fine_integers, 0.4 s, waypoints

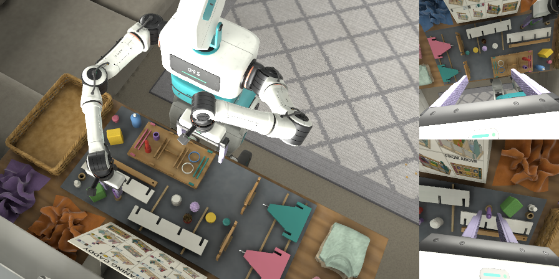R 595 -87 108, 0 0 -100, 3 -100 0, 42. L 404 177 389, 0 0 -100, 0 -100 0, 128. Base. Camera 904 443 1583, -40 -20 -89, -49 87 3
59503,-8651,10811,-31391,-469,69,4247,40376,17682,38922,31408,18,-2,12800,0,0,0

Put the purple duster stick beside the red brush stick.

59502,-8632,8237,-31384,-478,39,4246,40351,17681,38936,31409,17,2,12800,-11,-1,-3
